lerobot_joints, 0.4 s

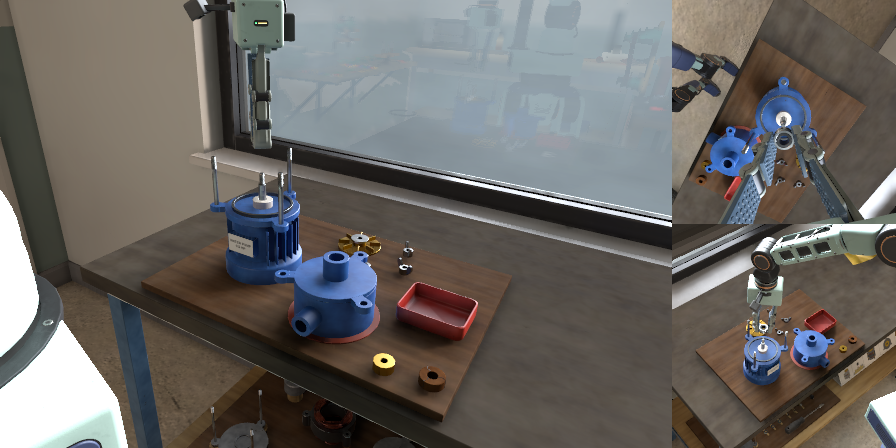R joints -28 33 9 92 -6 55 68, 468 307 244, 1 0 -100, 48 88 1, 25. Torso joints 438. Base. Camera 58 -273 423, 64 64 -42, 72 -69 4
{"j1.pos": -28.4, "j2.pos": 33.4, "j3.pos": 9.2, "j4.pos": 91.6, "j5.pos": -6.2, "j6.pos": 55.1, "j7.pos": 68.4, "grip.pos": 18, "t1.pos": 438.0, "forward.pos": 0.0, "left.pos": 0.0, "turn_left.pos": 0.0}

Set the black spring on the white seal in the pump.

{"j1.pos": -28.4, "j2.pos": 34.1, "j3.pos": 9.1, "j4.pos": 92.4, "j5.pos": -6.3, "j6.pos": 53.5, "j7.pos": 68.4, "grip.pos": 11, "t1.pos": 437.9, "forward.pos": 0.0, "left.pos": 0.0, "turn_left.pos": 0.0}
